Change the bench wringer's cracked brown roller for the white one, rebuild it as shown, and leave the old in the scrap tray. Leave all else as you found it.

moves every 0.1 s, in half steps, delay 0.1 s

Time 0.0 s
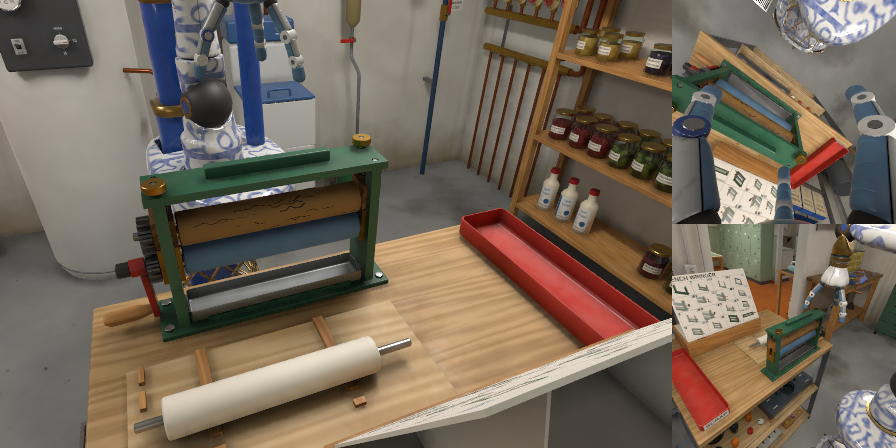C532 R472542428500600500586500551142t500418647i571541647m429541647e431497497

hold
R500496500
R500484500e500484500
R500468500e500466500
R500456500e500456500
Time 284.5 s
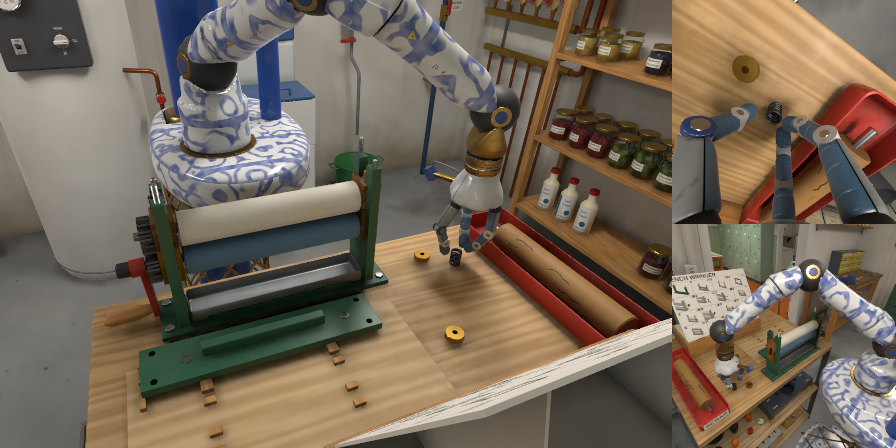C532 R564621421500600500592500539020t500459647i507503647m493503647e495514427

R496516499500500500500t500505500m503499499
R496504499t500505500
Rt500505500
Rt500505500
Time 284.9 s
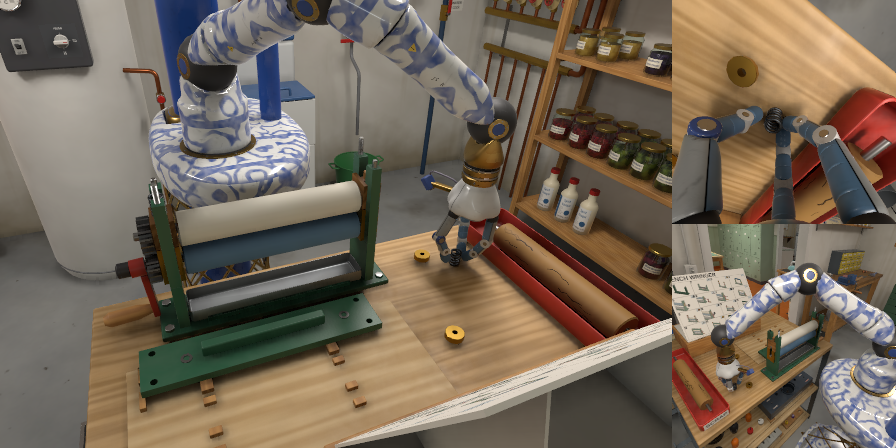C532 R564623421500600500592500539016t500465647i507503648m493503648e496515426

Rt500505500
Rt500505500
Rt500501499i496499498m504499498
Rt500504499i492496496m508497496
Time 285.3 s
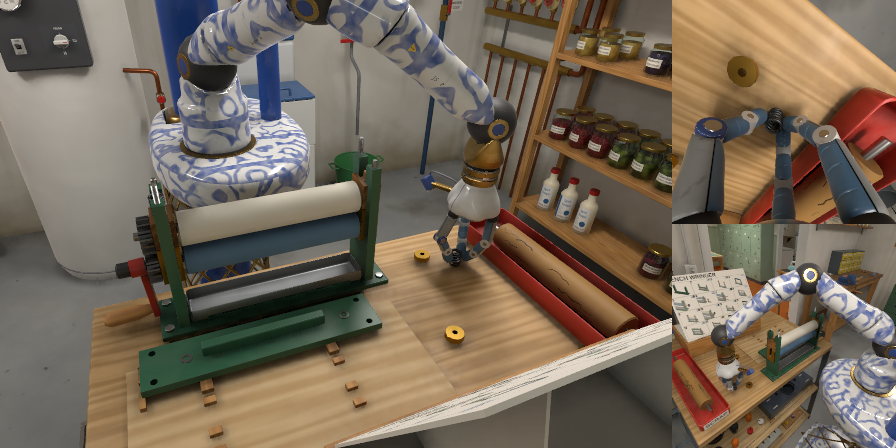C532 R564623421500600500592500539013t500470647i507503648m493503648e495515426

Rt500507498i488494493m512494493
Rt500509497i486493491m513493491
Rm513494492
Ri486493492m514494492
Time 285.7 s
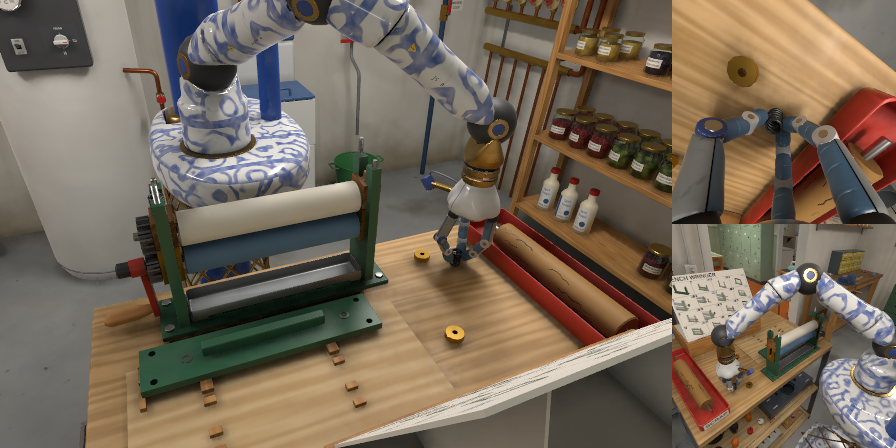C532 R564623421500600500592500539011t500471646i506502647m494502647e495515426

hold
hold
R500492500
R498480500
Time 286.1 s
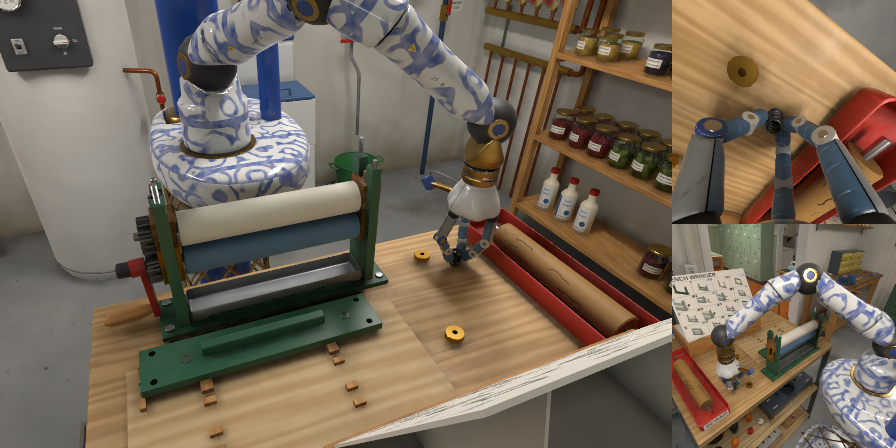C532 R564623421500600500592500539011t500471646i506502647m494502647e495515426

R496456499
R492434498
R478418497
R467410494
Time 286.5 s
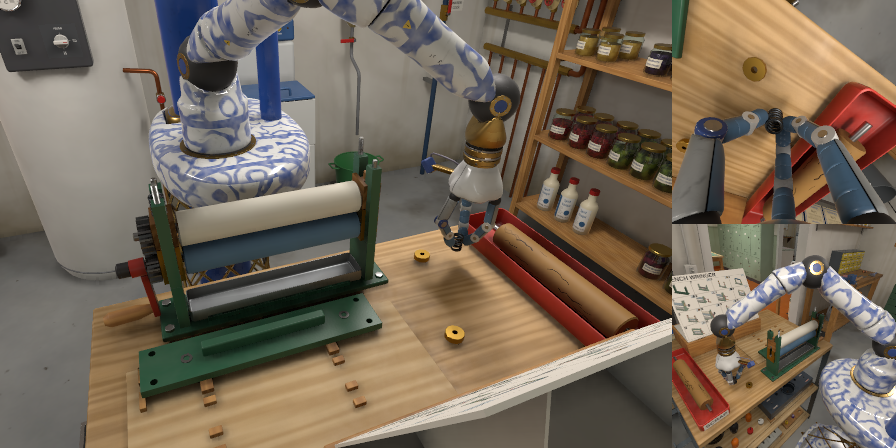C532 R561609421500600500592500539011t500471646i506502648m494502647e490507427

R460406494
R460404494
R459404492
R459404492
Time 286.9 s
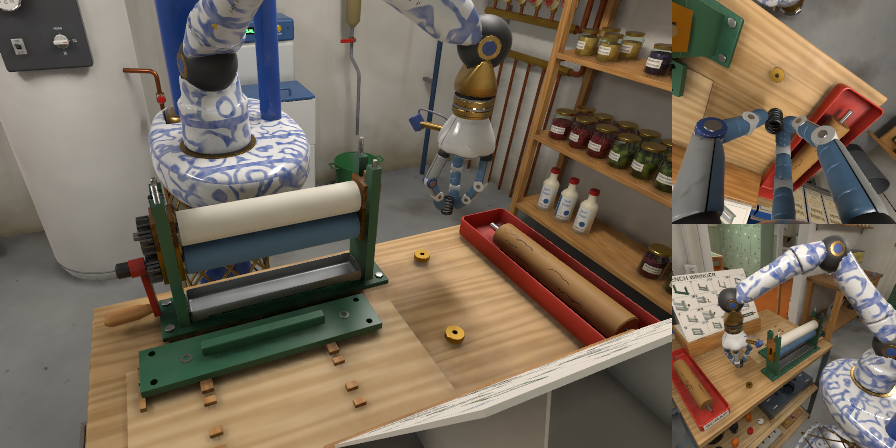C532 R553588419501600499592500539011t500471646i506502648m494502647e478493431

R456406493e448458518
R456406493
R455406491
R453410490
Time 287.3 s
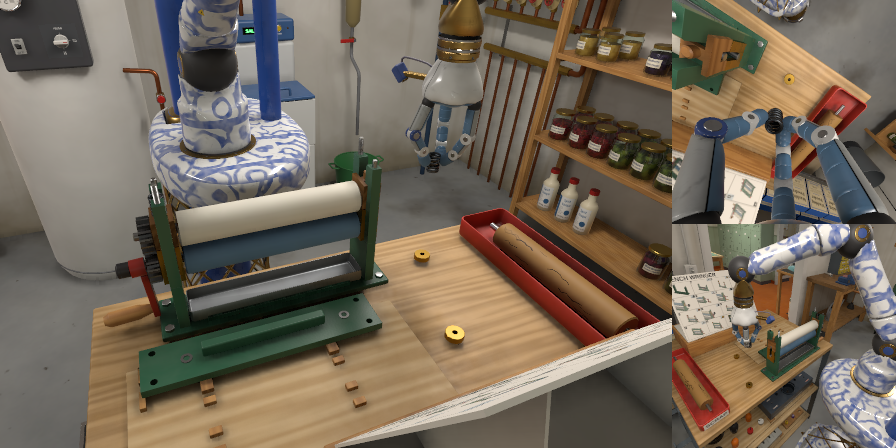C532 R543568417501600499592500539011t500471646i506502648m494502647e466484437

R441420490
R425436486
R411462484
R407490483
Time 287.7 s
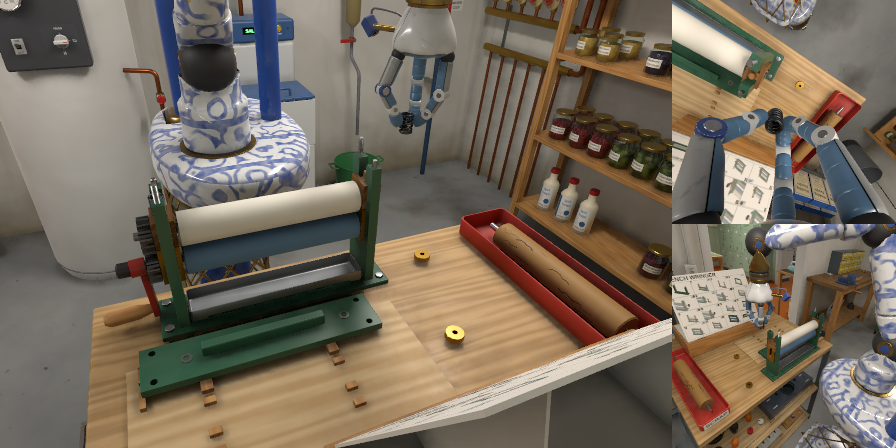C532 R528555414501600499592500539011t500471646i506502648m494502647e454476447

R435522488
R468546494
R490544498
R496526499
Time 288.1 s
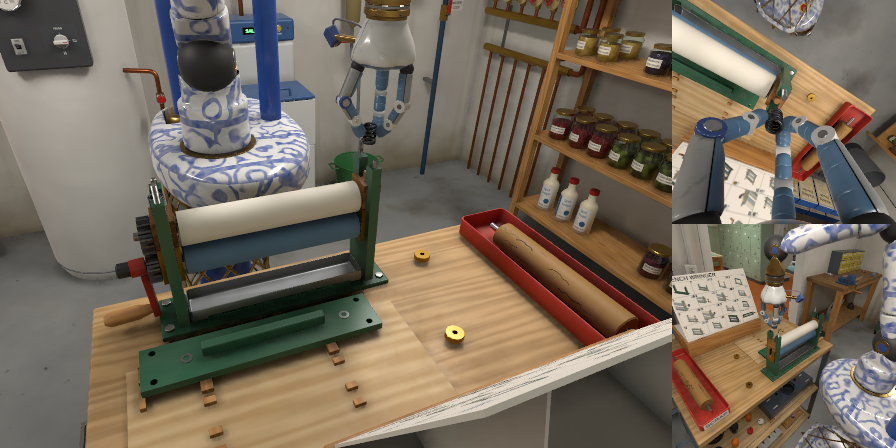C532 R519562412500600500592500539011t500471646i506502648m494502647e451474450

R498510500
hold
hold
hold
hold
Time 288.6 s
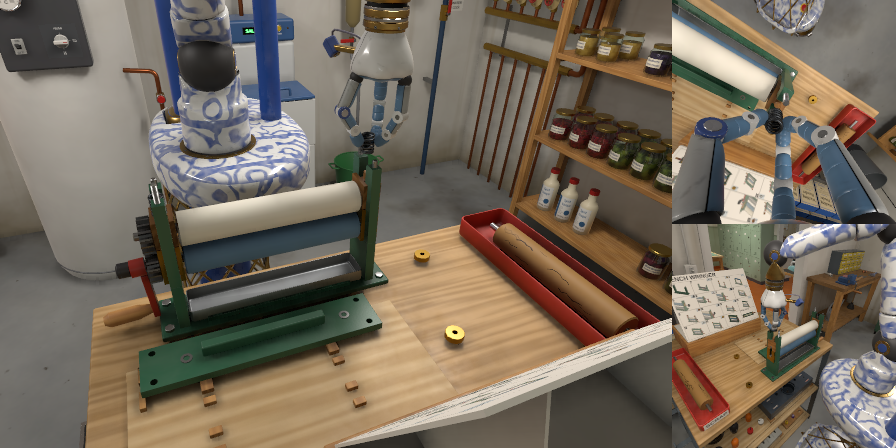C532 R519563412500600500592500539011t500471646i506502648m494502647e451474449

R500500500
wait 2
R498504500503500497500
R498508500506500493500
R498516500506500493500
R498524501503500495500
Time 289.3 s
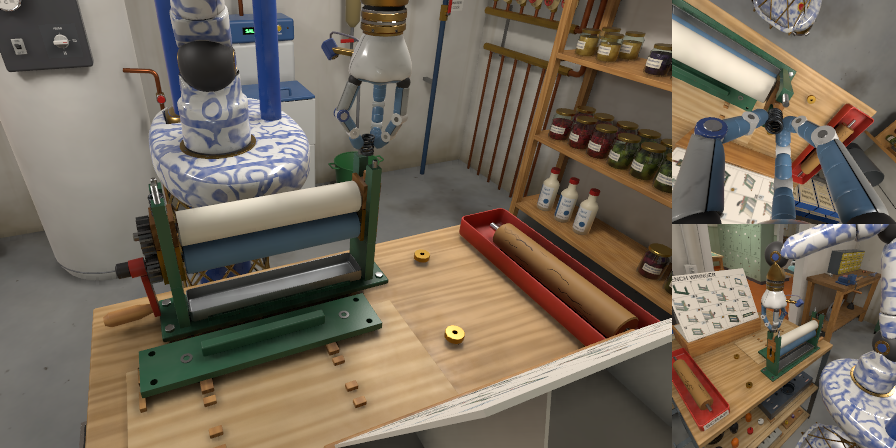C532 R518565412503600502592497539011t500471646i506502648m494502647e450474448

R498530500501500496500
R500530500
R500526500
R500520500
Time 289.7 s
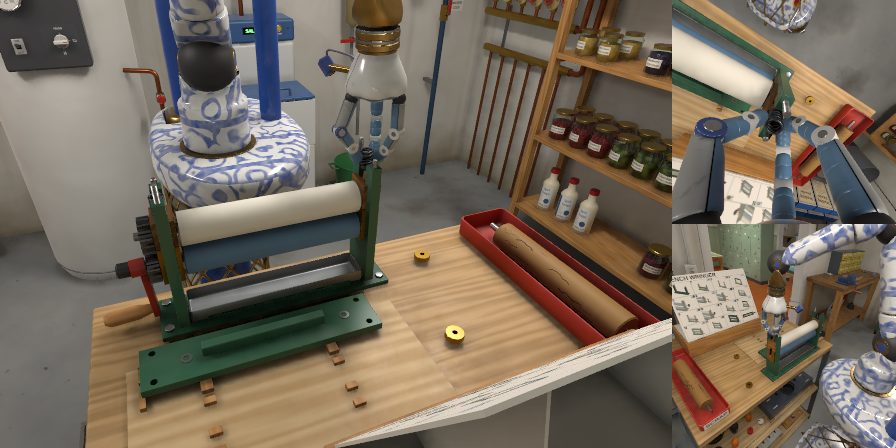C532 R518570412505600503592494539011t500471646i506502648m494502647e450475447

R500512500
R500508500
hold
hold
